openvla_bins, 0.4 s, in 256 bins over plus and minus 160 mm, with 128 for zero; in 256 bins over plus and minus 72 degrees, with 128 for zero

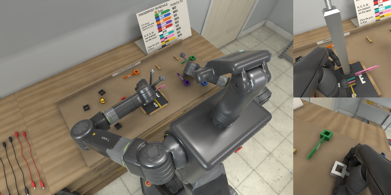R 293 -173 1280, -19 24 95, 86 -43 28, 20, tips 17 20 107, 18 65 108, 6 44 74, -10 40 65, -22 39 59. L 20 -45 1054, 36 27 89, 57 69 -44, 22, tips 18 -21 106, 17 -71 108, 6 -45 63, -10 -43 56, -22 -42 51. Base. Camera 1004, 1 -53 -85

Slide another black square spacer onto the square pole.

128 127 127 128 128 128 5 129 138 126 129 122 124 128 128 125 129 128 125 129 128 127 58 144 117 128 115 107 71 127 130 128 127 125 128 128 128 134 128 130 134 128 130 133 128 128 128
